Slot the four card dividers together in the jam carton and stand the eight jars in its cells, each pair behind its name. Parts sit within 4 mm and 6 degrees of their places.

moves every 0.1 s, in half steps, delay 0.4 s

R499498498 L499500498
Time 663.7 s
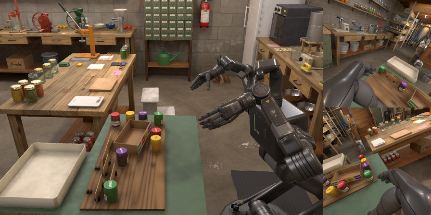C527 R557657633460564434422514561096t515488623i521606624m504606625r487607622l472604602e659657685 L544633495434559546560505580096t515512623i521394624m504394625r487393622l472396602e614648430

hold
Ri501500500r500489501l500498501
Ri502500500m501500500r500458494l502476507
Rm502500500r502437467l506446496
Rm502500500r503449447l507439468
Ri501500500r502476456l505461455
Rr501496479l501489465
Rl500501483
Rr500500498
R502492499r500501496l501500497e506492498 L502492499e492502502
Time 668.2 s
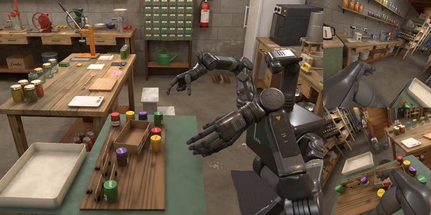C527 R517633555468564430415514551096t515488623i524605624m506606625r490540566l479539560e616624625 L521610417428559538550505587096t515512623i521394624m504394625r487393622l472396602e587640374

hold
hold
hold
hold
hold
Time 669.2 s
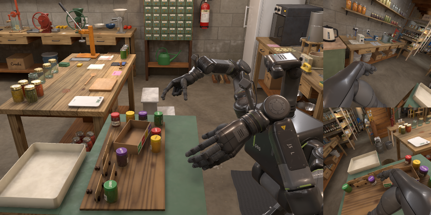C527 R512634543470564429414514549096t515488623i524605624m506606625r490540566l479539560e608624612 L519609405428559536548505588096t515512623i521394624m504394625r487393622l472396602e585640359

E475545
E459575
E449592
E451588
E465562
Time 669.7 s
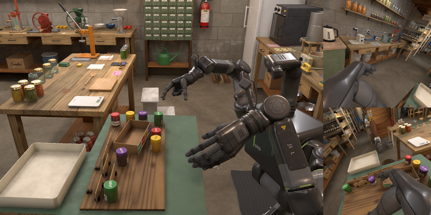C527 R512634543470563429414514549096t515488623i524605624m506606625r490540566l479539560e608624611 L519609405428559536548505588096t515512623i521394624m504394625r487393622l472396602e585640359

hold
hold
hold
hold
hold
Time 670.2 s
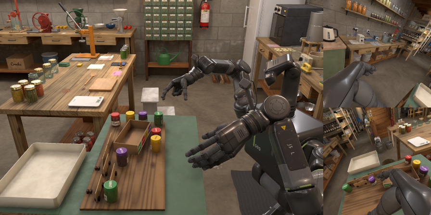C527 R512634543470563429414514549096t515488623i524605624m506606625r490540566l479539560e608624611 L519609405428559536548505588096t515512623i521394624m504394625r487393622l472396602e585640359

hold
R482510499502498499500t500502500i500496501m500498500
R461522502504496500500t500507501i500490501m500493500
R438538503508492499500t500511501i500486501m500488500
R424546505513490499500t500514501i500488500m500488500
R416552507515490500500t500512500i500489500m500488500
R411554506518488501500t500511500i500489500m500488500
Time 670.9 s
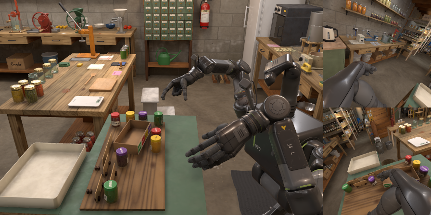C527 R511634543470564429414513549096t515488623i524604625m506606625r490540566l479539560e607624612 L519609405428559536548505588096t515512623i521394624m504394625r487393622l472396602e585640359

R408556505520486500500t500513500i500489500m500488500
R408556505520484500500t500513500i500489500m500488500
R408556505522484499500t500511500i500488500m500488500
R408554505522484499500t500510500i500488500m500488500
R408554505522484499500t500509500m500488500
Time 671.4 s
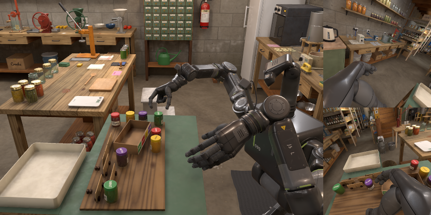C527 R490648545478573435409508540062t515508624i524583626m506586625r490540566l479539560e582631613 L519609405428559536548505588096t515512623i521394624m504394625r487393622l472396602e585640359

R410554505522484499500t500510500i500494500m500495500
R411552502522484501500t500503500i500496500m500495500
R411552502522484501500t500504500m500497500e425542439
R412552504522484501500t500504499i500497499m500497499l500500499
R411552506522484501500t501515496i499492498m500493497r500500497l500500498
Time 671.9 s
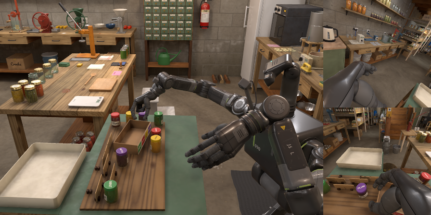C527 R468663548488583446404504528030t515523625i524567626m506569626r490540566l479539560e559652607 L519609405428559536548505588096t515512623i521394624m504394625r487393622l472396602e585640359

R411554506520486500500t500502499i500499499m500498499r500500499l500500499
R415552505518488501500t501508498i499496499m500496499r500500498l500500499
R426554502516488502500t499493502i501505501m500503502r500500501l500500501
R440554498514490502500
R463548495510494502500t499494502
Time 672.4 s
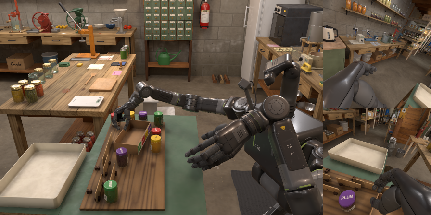C527 R444679550496592462401501513014t515533623i523561625m506562624r490540566l479539559e539664590 L519610405428559536548505588096t515512623i521394624m504394625r487393622l472396602e585640359

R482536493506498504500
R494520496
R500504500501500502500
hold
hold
